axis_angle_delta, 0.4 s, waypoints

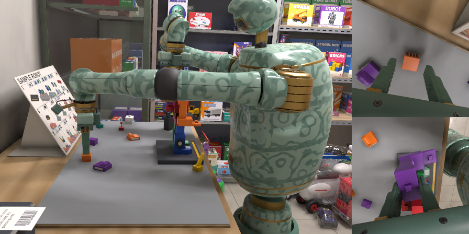R 367 -106 239, 2 0 -100, -98 -21 -2, 28. L 645 57 55, 0 0 -100, 19 -98 0, 48. Base. Camera 436 1020 416, -7 -97 -25, -100 6 5

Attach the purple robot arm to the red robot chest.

right position: -2.2 1.2 -0.7; rotation: 0.03 0.04 -1.00 10.4; gripper: 0.0
left position: 0.0 0.0 0.0
base: 0.0 0.0 0.0
